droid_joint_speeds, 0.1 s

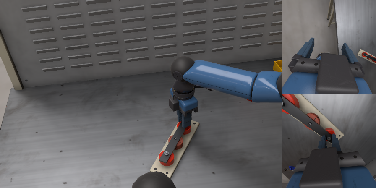R joints -12 42 45 0 -86 -56, 650 -94 60, 0 0 -100, 93 -38 0, 21. L joints 28 8 137 0 -115 5, 444 408 284, 45 24 -86, 53 -85 4, 94. Torso joints 785. Base. Camera 103 570 1002, 54 -49 -68, -72 -69 -9

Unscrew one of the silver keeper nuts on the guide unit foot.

[-0.01, -0.03, 0.07, 0.00, -0.03, 2.21, 0.78, 0.00, 0.00, 0.01, 0.00, 0.00, 0.00, 0.00, 0.000, 0.000, 0.000, 0.00]
